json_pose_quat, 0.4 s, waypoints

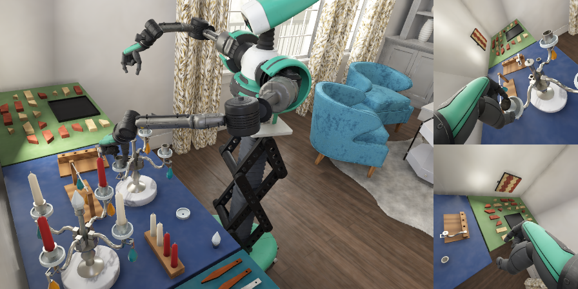R 498 -301 416, 2 5 -100, 83 -56 -1, 24, tips 15 20 124, 15 74 125, 6 44 74, -10 41 66, -22 40 59. L 578 174 264, -2 -4 -100, -53 85 -3, 20, tips 16 -22 124, 15 -71 126, 6 -44 65, -10 -42 58, -22 -41 52. Base. Camera 561 1089 891, -29 -80 -52, -95 29 9
{"right": {"position": [0.498, -0.301, 0.416], "rotation": [0.015, -0.882, -0.470, -0.022], "gripper": 0.024, "thumb": [0.015, 0.020, 0.124], "index": [0.015, 0.074, 0.125], "middle": [0.006, 0.044, 0.074], "ring": [-0.010, 0.041, 0.066], "little": [-0.022, 0.040, 0.059]}, "left": {"position": [0.578, 0.174, 0.264], "rotation": [0.013, 0.278, -0.960, 0.017], "gripper": 0.020, "thumb": [0.016, -0.022, 0.124], "index": [0.015, -0.071, 0.126], "middle": [0.006, -0.044, 0.065], "ring": [-0.010, -0.042, 0.058], "little": [-0.022, -0.041, 0.052]}, "base": [0.000, 0.000, 0.000]}

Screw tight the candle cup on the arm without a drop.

{"right": {"position": [0.498, -0.302, 0.415], "middle": [0.006, 0.044, 0.073], "little": [-0.021, 0.040, 0.059]}, "left": {"position": [0.578, 0.173, 0.265], "rotation": [0.015, 0.540, -0.841, 0.016], "thumb": [0.015, -0.023, 0.124], "middle": [0.006, -0.044, 0.073], "ring": [-0.010, -0.041, 0.064], "little": [-0.022, -0.040, 0.058]}}
